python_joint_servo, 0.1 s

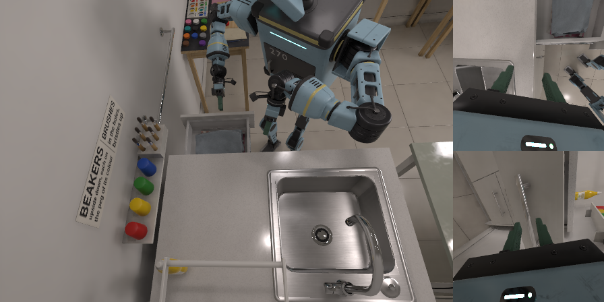R joints -14 60 -24 117 -15 3 -40, 323 -254 820, 67 61 -42, 31 28 91, 31. L joints 112 35 -92 129 76 -90 28, 399 116 1079, 36 2 -93, -84 -42 -34, 60. Torso joints 494. Base. Camera 860 427 1975, -27 -37 -89, -65 75 -11
right.servo_j([-0.240, 1.049, -0.413, 2.038, -0.260, 0.054, -0.695])
right.gripper.move(0.031)
left.servo_j([1.961, 0.615, -1.609, 2.244, 1.334, -1.579, 0.494])
left.gripper.move(0.060)
torso.move(0.494)
base.move(0.000, 0.000, 0.000)

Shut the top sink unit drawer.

right.servo_j([-0.177, 1.039, -0.469, 2.016, -0.262, 0.042, -0.690])
